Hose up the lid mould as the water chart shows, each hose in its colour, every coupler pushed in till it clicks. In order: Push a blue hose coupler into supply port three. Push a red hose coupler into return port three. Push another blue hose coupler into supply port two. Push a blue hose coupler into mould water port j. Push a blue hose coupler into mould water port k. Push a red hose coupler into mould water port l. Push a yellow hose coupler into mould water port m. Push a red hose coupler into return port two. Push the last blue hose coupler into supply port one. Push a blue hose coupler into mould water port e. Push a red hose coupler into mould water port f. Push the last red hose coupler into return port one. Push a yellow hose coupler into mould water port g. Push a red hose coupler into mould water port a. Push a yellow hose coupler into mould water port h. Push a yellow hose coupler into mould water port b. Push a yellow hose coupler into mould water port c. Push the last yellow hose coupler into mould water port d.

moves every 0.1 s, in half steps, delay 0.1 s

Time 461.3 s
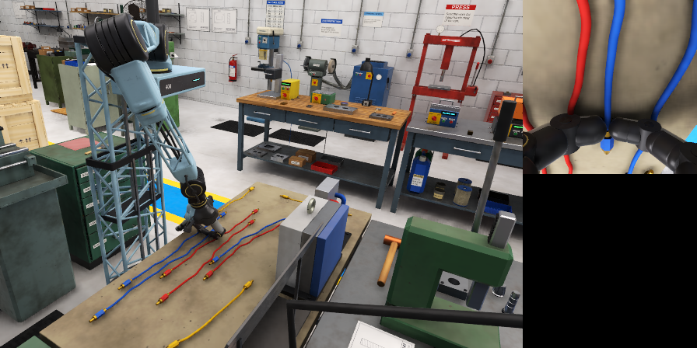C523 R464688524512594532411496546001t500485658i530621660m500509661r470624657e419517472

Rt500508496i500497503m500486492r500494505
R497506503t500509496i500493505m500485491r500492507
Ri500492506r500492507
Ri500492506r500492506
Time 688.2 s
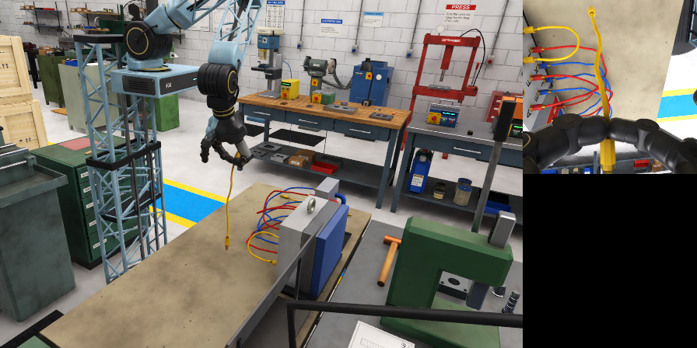C523 R488601493514594531420492560000t500486658i530593677m500507660r470593677e497454554

R474536431501536506500t500506497m500490495
R479540440501538506500t500507496m500489494
R481544447501538506500m500488493
R484548453501538506500t500509495m500486492
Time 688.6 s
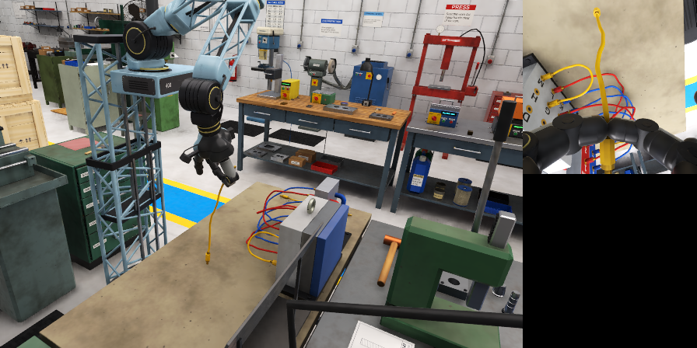C523 R483609479518594529441487580000t500486658i530594676m500507661r470594676e497465540

R488554461503536507500t500507496i500502499m500490494r500503499
R493558468503536507500t500504498i500507496m500494497r500507496
R498560473503538507500i500512494r500511494e508558473
R506560481503538505500i500513493r500512493
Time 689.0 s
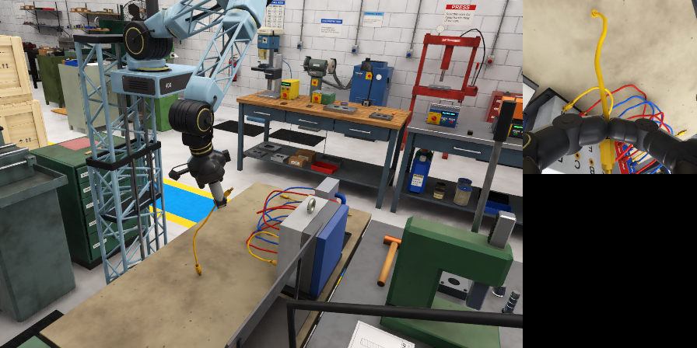C523 R481622470521594526466482592000t500486659i530598675m500507661r470598675e497476531

R514560493503536505500i500511494r500511494
R528550510503536505500i500507495r500508495
R541538530503536503500i500505497r500505497
R548524543503536503500i500503498r500503498
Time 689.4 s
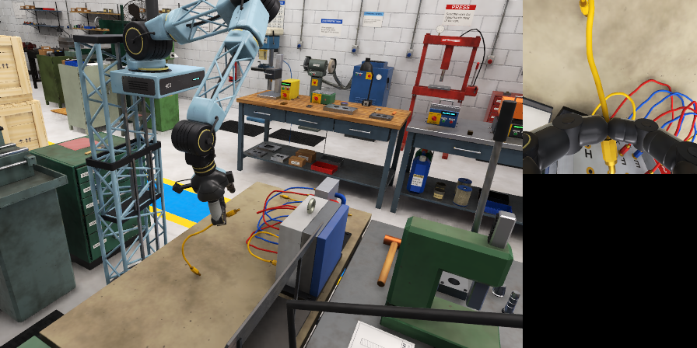C523 R485634470524594523494478597000t500486659i530610668m500507661r470611668e500486528

R551516548505538503500
R555522545505538503500i500501499r500501499
R557532537505536503500
R556550523506536501500
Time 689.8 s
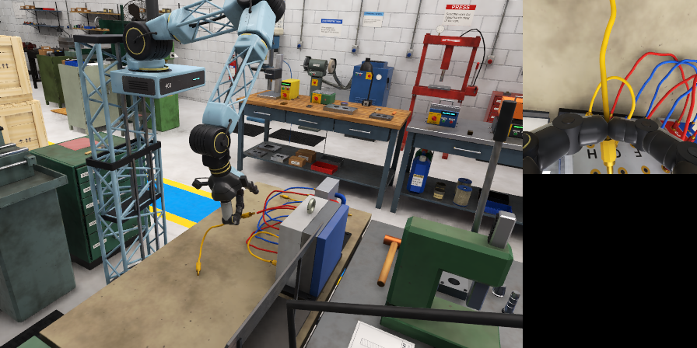C523 R497639479528594520522474594000t500486659i530613666m500507661r470613666e504487535

R554564506506534499500
R547572492506530499500
R538568484504524499500
R528558484502514500500
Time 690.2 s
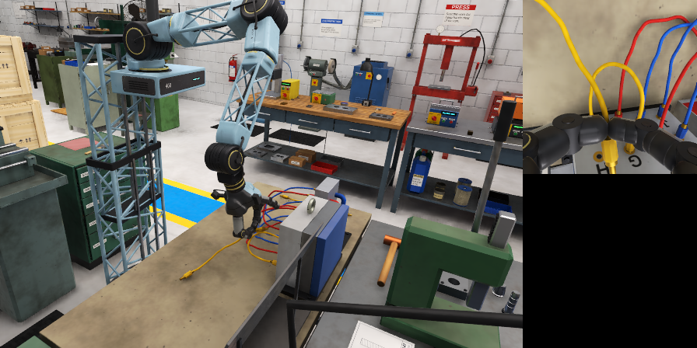C523 R508653480532593517544469584000t500486659i530614666m500507661r470613666e507495536

R521544488
R510524492
R503506497
hold
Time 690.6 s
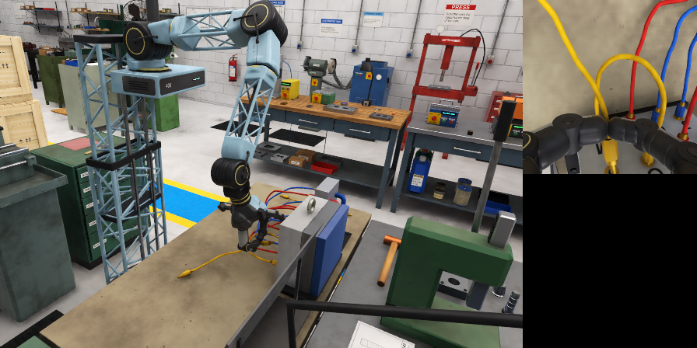C523 R512661478533593516548469582000t500486659i530614666m500507661r470613666e507504533

Ri500498501r500499501
Ri500496503r500496503
Ri500495504r500495504
R505504497i500495503r500495504
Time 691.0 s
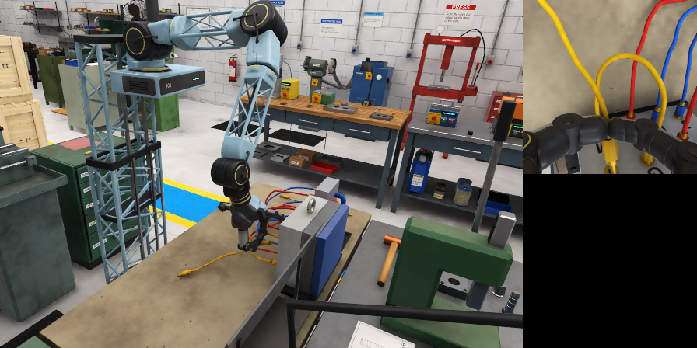C523 R512661478533593516547469582000t500486659i530611667m500507661r470611667e507504533

R512508494i500496503r500496502
R515510495i500497502r500498501
R515510495500500502500
R513508495r500499500
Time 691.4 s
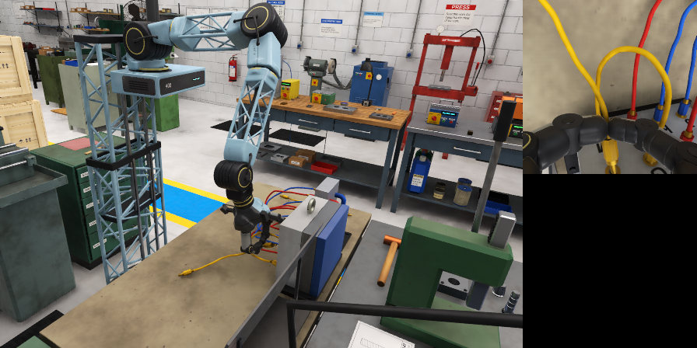C523 R515662477533593516548469582000t500486659i530607670m500507661r470607670e507505533

R513506495
R511506496
R511504496
R509504498
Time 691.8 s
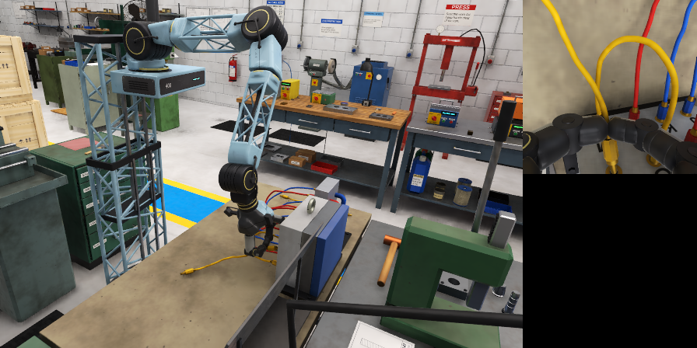C523 R518664476532593516548469582000t500486659i530606671m500507661r470605670e508508533

R506504499
R504504499
R507502497
R505498497
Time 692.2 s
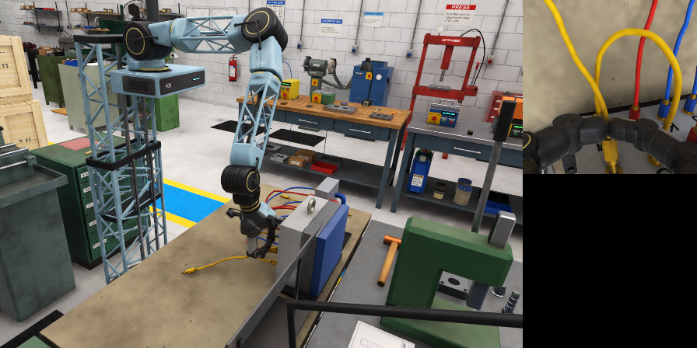C523 R519665475532593516548469582000t500486659i530606671m500507661r470605670e508509533

R502494498
R502492498
R504492499r500501500
R504492499i500501499r500502499
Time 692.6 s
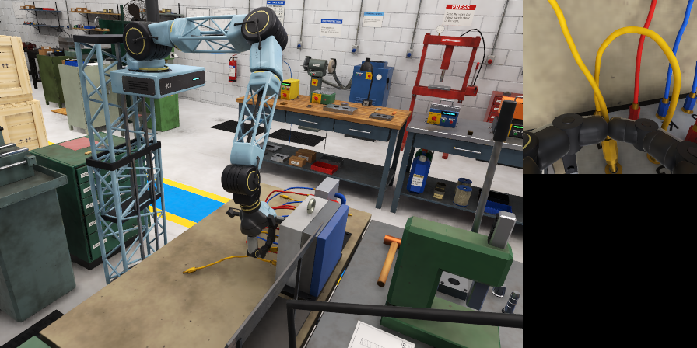C523 R519664475532593516548470582000t500486659i530606671m500507661r470605670e508508533

R506490499i500503498r500503498e505500507
R507490497i500504497r500504498
R507490497500500500500i500504497r500504498
R507490495t500505497m500493495
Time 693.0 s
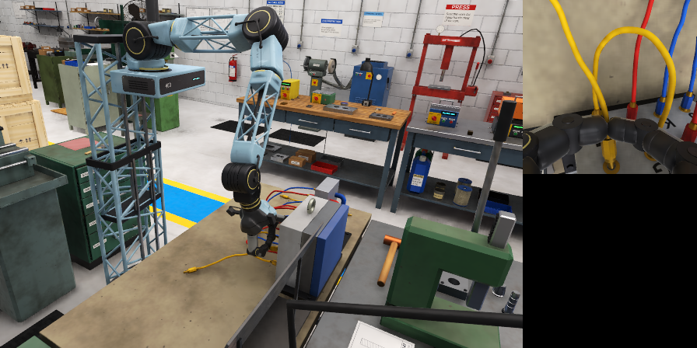C523 R519663475532593516548469582000t500486659i530609669m500507661r470610668e509508535

R507490495t500506497i500501499m500492495
R509490496i500499501m500491494r500498501
R509490496t500507496i500498502
Ri500497502m500490493r500497502
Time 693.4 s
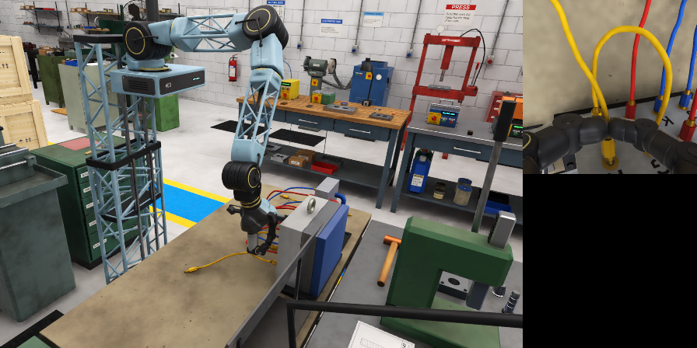C523 R519662475532593516548469582000t500486659i530610668m500507661r470610668e509507535

R505496497i500496503m500489493r500496502
Rt500508495i500496502m500488492r500495503
Ri500495503r500495503
Rt500509495m500487492r500496502
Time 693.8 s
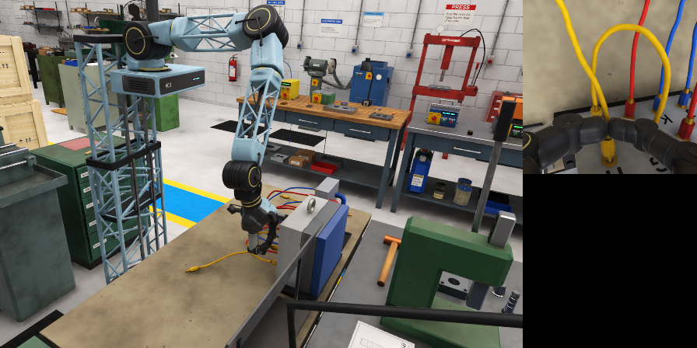C523 R520661475532593516548469582000t500486659i530606671m500507661r470605671e509507535

Ri500495502m500486491r500495502
R507496497t500510494i500495502m500485490r500495502
R507494497500498500500i500495502r500496502
R509492496500496500500i500496502m500484490r500496502
R510492494i500496502r500496502
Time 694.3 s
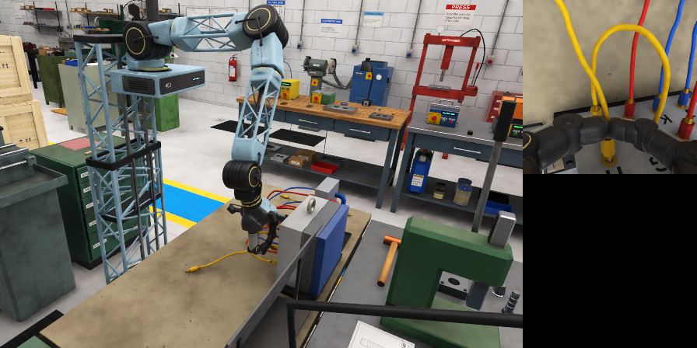C523 R520661475531593517548469582000t500486659i530599674m500507661r470599674e509507535

R512490494498496498500
Rt500511493m500484489
hold
Ri500499501r500499501
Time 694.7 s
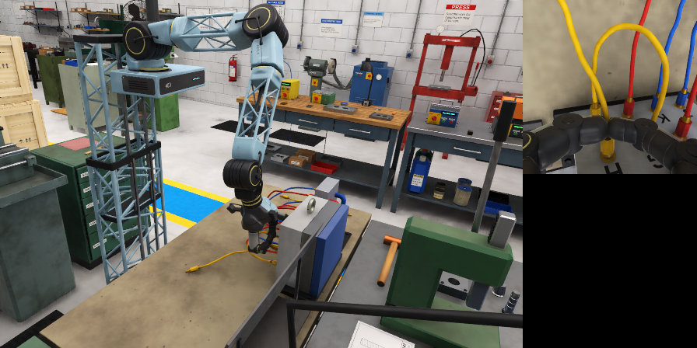C523 R520660475531593517546469583000t500486659i530596675m500506661r470596675e509506535

hold
hold
hold
hold
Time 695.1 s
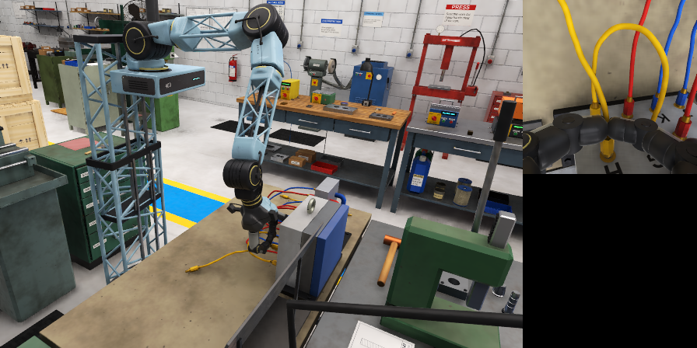C523 R520660475531593517546469583000t500486659i530595676m500506661r470595676e509506535

R513496495500496498500
R516496493500492498500
R523496491500492500500
R527494488498492500500
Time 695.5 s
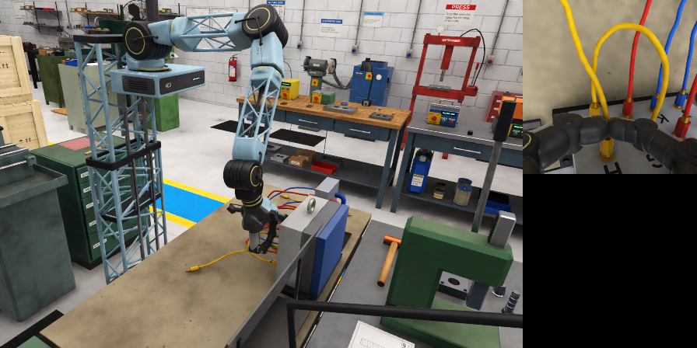C523 R520660475531593519544469584000t500486659i530595676m500506661r470595676e509507535

R527494490498494498500
hold
hold
hold
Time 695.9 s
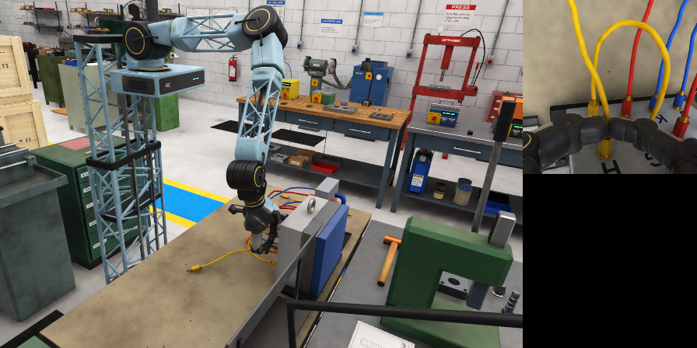C523 R521660474530593520541469586000t500487659i530595676m500507661r470595676e509507535

hold
hold
hold
hold
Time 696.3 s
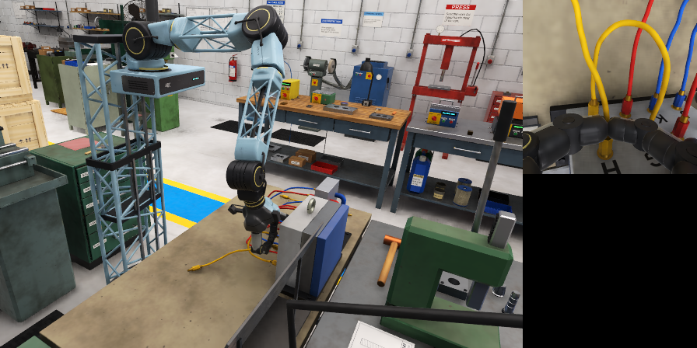C523 R521660474530593520541469586000t500487659i530595676m500507661r470595676e509507535

hold
hold
hold
hold
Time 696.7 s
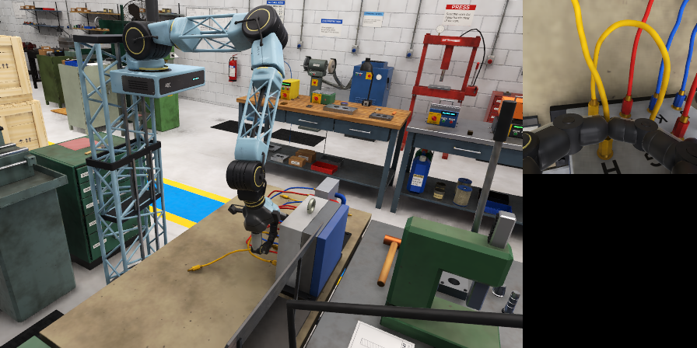C523 R521660474530593520541469586000t500487659i530595676m500507661r470595676e509507535

hold
hold
hold
hold
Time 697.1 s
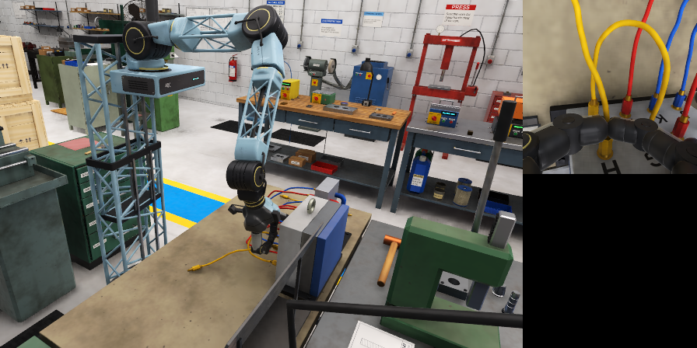C523 R521660474530593520541469586000t500487659i530595676m500506661r470595676e509507535

hold
hold
hold
hold
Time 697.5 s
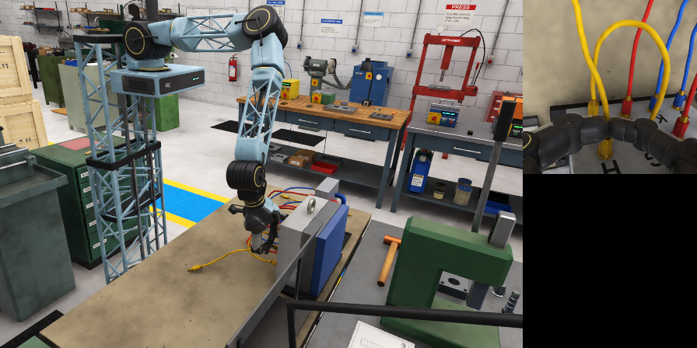C523 R521660474530593520541469586000t500487659i530595676m500507661r470595676e509507535

hold
hold
hold
hold
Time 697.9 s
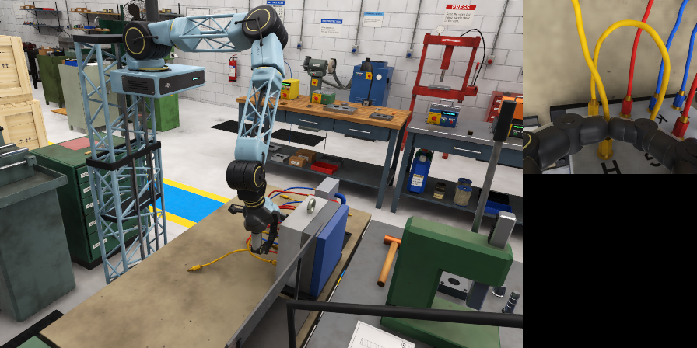C523 R521660474530593520541469586000t500487659i530595676m500507661r470595676e509507535

hold
hold
hold
hold
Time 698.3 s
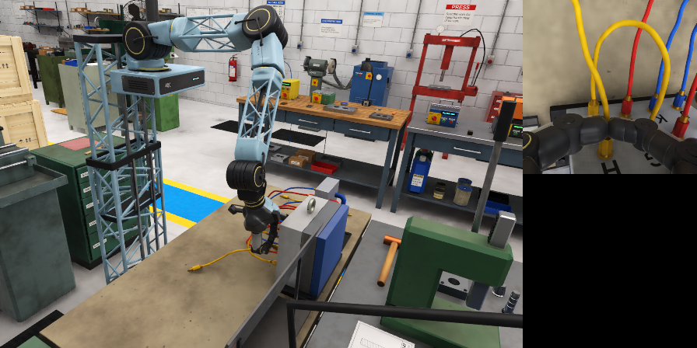C523 R521660474530593520541469586000t500487659i530595676m500506661r470595676e509507535

hold
hold
hold
R509496496
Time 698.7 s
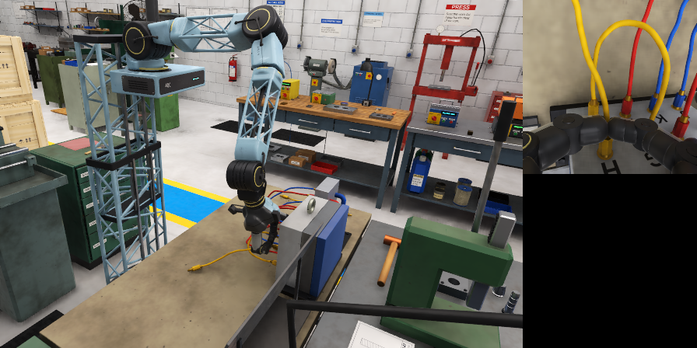C523 R521660474530593520541469586000t500487659i530595676m500506661r470595676e509507535

R502498500t500511494
R500500500t500506495i500507496m500491492r500507496
R500498500t500497499i500517491m500504497r500517491
Rt500491500i500521487m500513498r500522486
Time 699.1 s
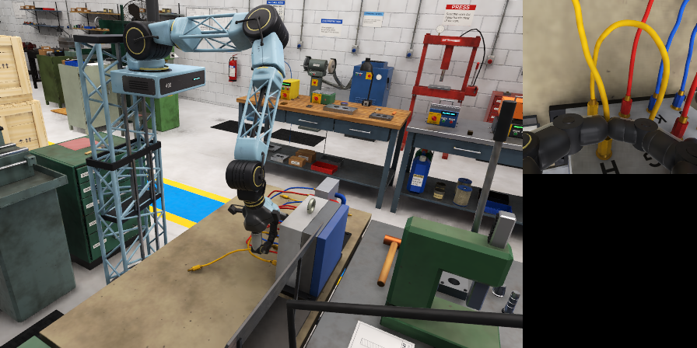C523 R521660475530593519541469586000t500487659i530596676m500506661r470596676e509507535

Rt500490501i500520487m500514500r500520487
Rt500490501i500514489r500515489
Rt500495500i500510492m500505501r500510492
Rt500498499
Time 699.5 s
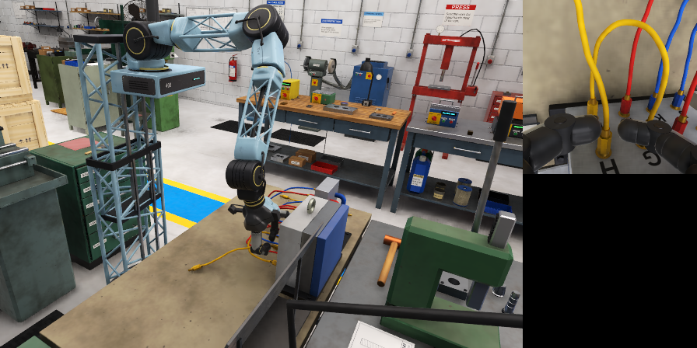C523 R521659475530593519540469586017t500478659i530620661m500519660r470620661e509507535

Rt500500499i500505496
Ri500503497
R498498502t500501500r500503497
R481482510
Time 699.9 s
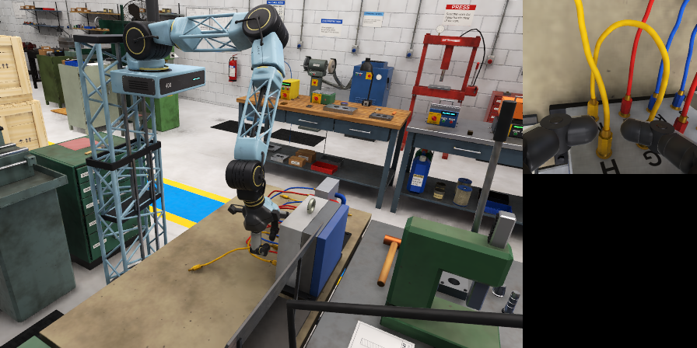C523 R521659475530593519540469586020t500477658i530624657m500520660r470623659e509507535

R464464523
R458450542498500500500
R460450561
R475460583498500502500
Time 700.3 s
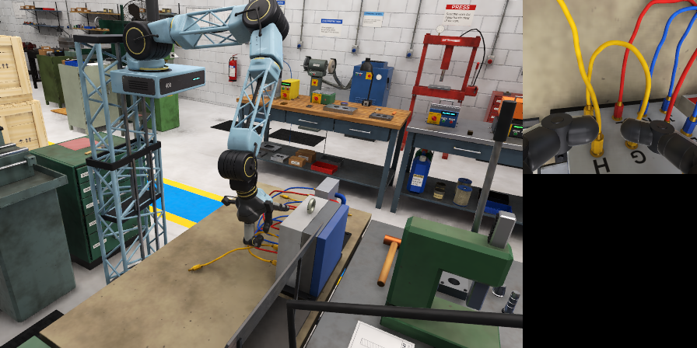C523 R515653479531593518540470586020t500477658i530625657m500520660r470622659e509498537

R495474597496500501500
R509486605496500501500e520464574
R517492606496500501500e521470580
R522496603496500501500e519474580
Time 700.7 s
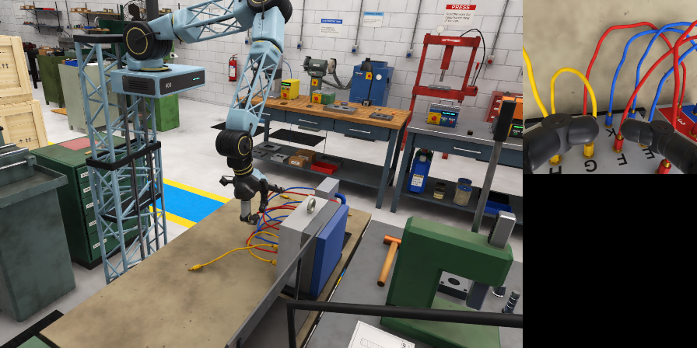C523 R512646499531594515541472587020t500477658i530625657m500520660r470622659e512487551

R524500602496500501500e517478582
R531500599494498499500e516482585
R535500598494500499500e513484589
R542502595494500501500
